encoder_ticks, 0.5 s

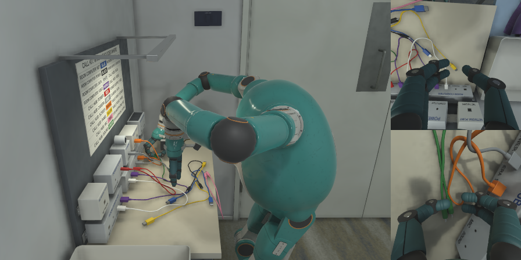R joints 75 74 -76 111 71 -53 30, 502 -234 18, 32 19 -93, 81 47 37, 18, tips 0 -18 130, 12 17 130, -12 17 130. L joints 100 85 -74 131 102 -84 -22, 363 238 182, 4 0 -100, 1 100 0, 23, tips 0 20 145, 12 -20 146, -12 -19 147. Torso joints 461. Base. Camera 284 1058 682, 1 -93 -38, -100 -1 -1
2902,2888,1183,3312,2853,1443,2394,18,0,-18,130,12,17,130,-12,17,130,3184,3019,1210,3537,3211,1087,1792,23,0,20,145,12,-20,146,-12,-19,147,461,0,0,2048

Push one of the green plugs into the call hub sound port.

2872,2923,1182,3355,2825,1462,2410,19,0,-18,129,12,17,131,-12,18,131,3184,3020,1211,3537,3211,1087,1792,23,0,21,145,12,-20,146,-12,-19,147,461,0,0,2048
